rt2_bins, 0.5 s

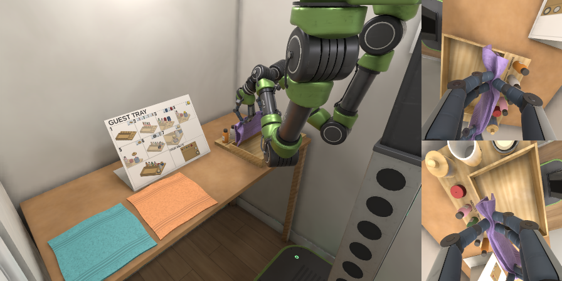R 497 -197 172, 4 0 -100, -96 28 -4, 3, tips 0 -10 142, 12 8 145, -12 10 145. L 497 -45 172, 4 0 -100, 98 19 4, 0, tips 0 9 142, 12 -5 145, -12 -10 145. Base. Camera -174 798 677, 63 -59 -50, -69 -72 -2

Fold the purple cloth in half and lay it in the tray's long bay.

0 130 107 127 129 127 122 255 128 128 128 128 128 128 128 128 128 129 106 127 129 127 127 255 128 128 128 128 128 128 128 128 128 128 128 128
